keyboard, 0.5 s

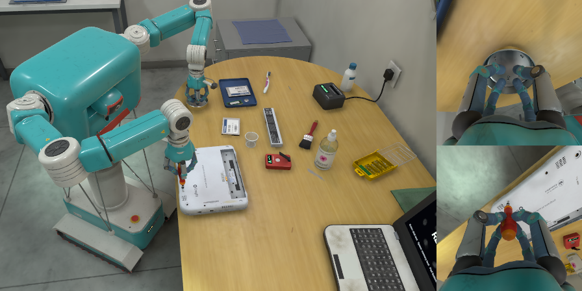R -86 795 711, 2 100 1, 96 -2 28, 17, tips 0 -16 121, 14 0 122, 0 14 122, -16 0 122. L -64 899 1207, 0 100 0, 16 0 -99, 22, tips 0 17 123, 18 0 123, 0 -18 123, -18 0 123. Base. Camera 1674, 2 69 72, 100 -3 0

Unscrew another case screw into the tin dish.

R> d2 s2 e63 x15 middle 0 -1 0 ring 0 0 1
